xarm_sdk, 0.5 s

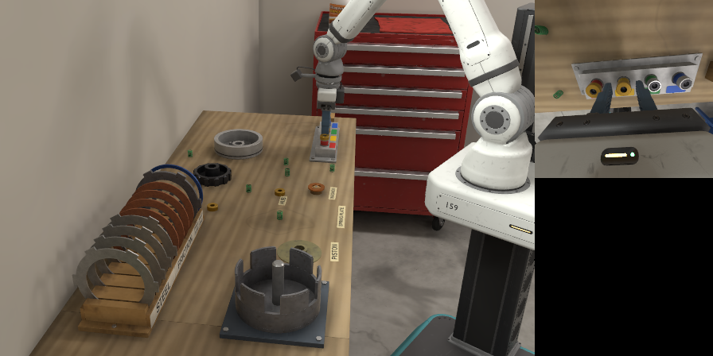R 69 -468 61, 0 -1 -100, -85 -53 0, 39. Base. Camera 1360 407 666, -69 -58 -44, -64 76 0
arm.set_servo_cartesian([68.6, -468.3, 61.2, 179.9, -0.4, -57.7])
arm.set_gripper_position(301)
base.move(0.0, 0.0, 0.0)

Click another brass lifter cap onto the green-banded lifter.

arm.set_servo_cartesian([113.0, -456.4, 92.8, 179.9, -0.4, -57.7])
